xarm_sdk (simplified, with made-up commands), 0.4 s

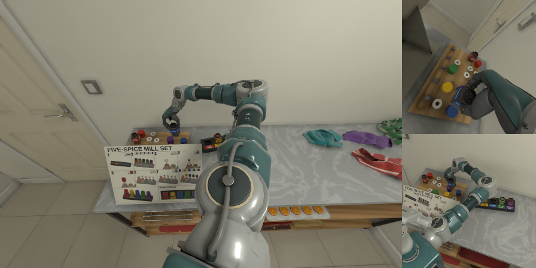R 427 -571 192, -14 -3 -99, 97 18 -15, 39, tips 15 18 124, 23 72 125, 6 72 126, -10 42 56, -22 41 51. Base. Head -70 45. Camera 80 -84 707, 24 -66 -71, -94 -34 0
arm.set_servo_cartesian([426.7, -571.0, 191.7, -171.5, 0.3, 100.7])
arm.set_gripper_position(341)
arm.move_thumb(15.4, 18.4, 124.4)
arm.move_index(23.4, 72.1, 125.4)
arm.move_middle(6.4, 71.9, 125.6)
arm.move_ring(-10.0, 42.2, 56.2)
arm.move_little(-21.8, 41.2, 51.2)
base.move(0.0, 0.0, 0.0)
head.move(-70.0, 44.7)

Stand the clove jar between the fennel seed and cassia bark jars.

arm.set_servo_cartesian([380.0, -597.6, 198.9, -167.5, 2.5, 83.2])
arm.set_gripper_position(210)
arm.move_thumb(17.2, 41.3, 119.3)
arm.move_index(22.9, 60.7, 123.5)
arm.move_middle(6.0, 60.6, 122.3)
arm.move_ring(-10.1, 42.4, 56.0)
arm.move_little(-21.8, 42.2, 51.2)
base.move(0.0, 0.1, 0.0)
head.move(-69.9, 44.7)
